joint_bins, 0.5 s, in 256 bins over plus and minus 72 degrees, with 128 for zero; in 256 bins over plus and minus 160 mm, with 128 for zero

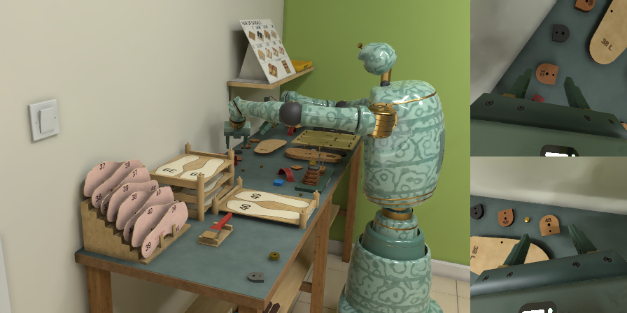R joints 76 39 -56 86 80 -79 39, 691 -214 60, 58 24 -78, 38 -92 0, 74. L joints 107 23 -102 56 137 -74 -18, 691 132 70, 18 -40 -90, -91 -41 0, 62. Torso joints 243. Base. Camera -56 1992 645, 36 -89 -30, -92 -38 2

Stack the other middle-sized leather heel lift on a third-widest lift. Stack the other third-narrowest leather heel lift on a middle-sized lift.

127 118 128 109 123 137 116 172 118 123 130 120 123 134 122 145 128 128 128 128
